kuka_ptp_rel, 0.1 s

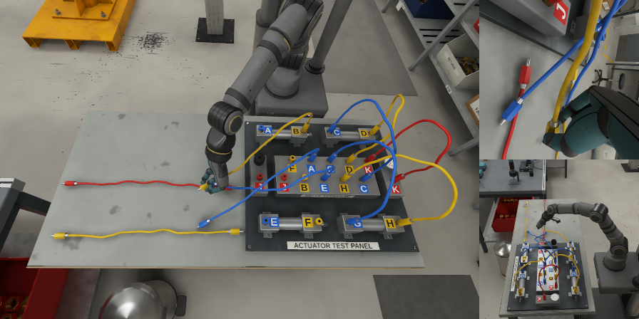R joints 14 28 -20 86 28 34 -98, 547 -265 886, 10 -61 -78, 79 53 -32, 3, tips 13 29 104, 14 50 105, 6 37 55. Torso joints 429. Base. Camera 758 -197 1482, -45 4 -89, -2 100 5

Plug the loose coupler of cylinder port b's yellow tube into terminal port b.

GRIP(0.0)
